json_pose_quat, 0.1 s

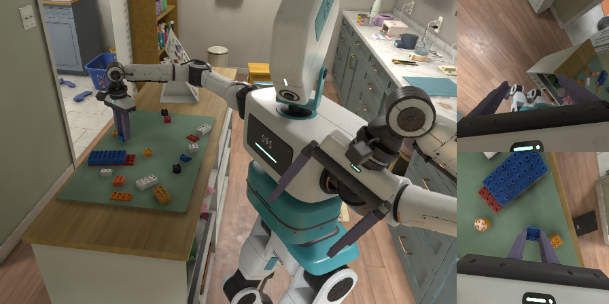R 385 -630 48, 0 0 -100, 43 -90 0, 30. L 250 285 322, 35 -25 -90, 40 -83 39, 128. Base. Camera 608 645 770, -40 -74 -53, -89 45 4
{"right": {"position": [0.385, -0.630, 0.048], "rotation": [0.002, -0.975, -0.222, 0.000], "gripper": 0.030}, "left": {"position": [0.250, 0.285, 0.322], "rotation": [0.170, 0.946, 0.238, 0.142], "gripper": 0.128}, "base": [0.000, 0.000, 0.000]}

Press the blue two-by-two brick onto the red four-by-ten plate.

{"right": {"position": [0.386, -0.607, 0.062], "rotation": [0.002, -0.988, -0.156, 0.000], "gripper": 0.020}}
